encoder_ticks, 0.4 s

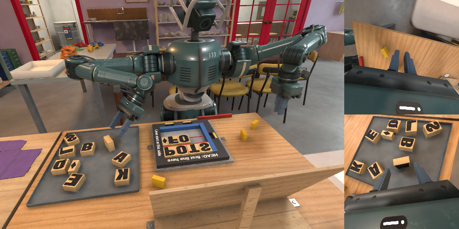R joints 112 72 -116 144 -125 110 128, 350 -371 74, 35 -61 -71, -87 -49 -1, 62. L joints 134 58 -124 119 -69 85 -36, 382 260 115, 0 1 -100, 100 2 0, 14. Torso joints 316. Base. Camera 978 -230 482, -86 10 -50, 13 99 -2
3324,2862,725,3684,630,3304,3500,62,3571,2713,638,3400,1260,3011,1636,14,316,0,0,2048

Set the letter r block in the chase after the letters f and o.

3318,2859,721,3679,622,3303,3501,62,3571,2713,638,3400,1260,3011,1636,14,316,0,0,2048
